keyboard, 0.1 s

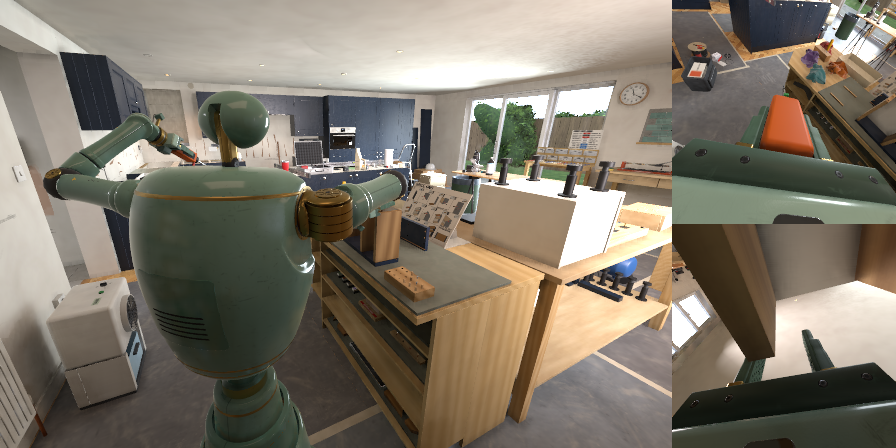R 212 287 1127, 90 -18 40, -41 0 91, 49. L -625 91 1193, 24 50 83, 96 0 -28, 42. Base. Camera 1431, 0 32 95, 100 1 0

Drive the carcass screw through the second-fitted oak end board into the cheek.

R> d1 f13 s2 L> x10
